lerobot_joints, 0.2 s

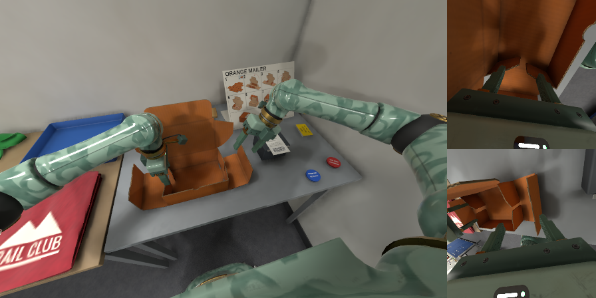R joints 75 56 -72 107 121 -85 72, 467 -194 149, 1 46 -89, -2 -89 -46, 72. L joints 76 26 -78 97 108 -115 15, 477 98 90, 1 1 -100, -100 2 -1, 66. Torso joints 316. Base. Head -16 49. Camera 149 -21 548, 63 -18 -76, -27 -96 0
{"right_j1.pos": 75.2, "right_j2.pos": 56.4, "right_j3.pos": -72.0, "right_j4.pos": 107.2, "right_j5.pos": 120.8, "right_j6.pos": -85.5, "right_j7.pos": 72.4, "right_grip.pos": 66, "left_j1.pos": 75.6, "left_j2.pos": 26.1, "left_j3.pos": -78.4, "left_j4.pos": 97.1, "left_j5.pos": 107.6, "left_j6.pos": -115.2, "left_j7.pos": 15.2, "left_grip.pos": 60, "t1.pos": 315.7, "forward.pos": 0.0, "left.pos": 0.0, "turn_left.pos": 0.0, "pan.pos": -15.6, "tilt.pos": 49.1}

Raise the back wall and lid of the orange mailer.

{"right_j1.pos": 75.3, "right_j2.pos": 56.2, "right_j3.pos": -72.0, "right_j4.pos": 107.1, "right_j5.pos": 120.8, "right_j6.pos": -85.6, "right_j7.pos": 72.4, "right_grip.pos": 66, "left_j1.pos": 74.3, "left_j2.pos": 26.3, "left_j3.pos": -78.5, "left_j4.pos": 97.1, "left_j5.pos": 106.2, "left_j6.pos": -114.2, "left_j7.pos": 14.6, "left_grip.pos": 62, "t1.pos": 315.0, "forward.pos": 0.0, "left.pos": 0.0, "turn_left.pos": 0.0, "pan.pos": -15.6, "tilt.pos": 49.1}
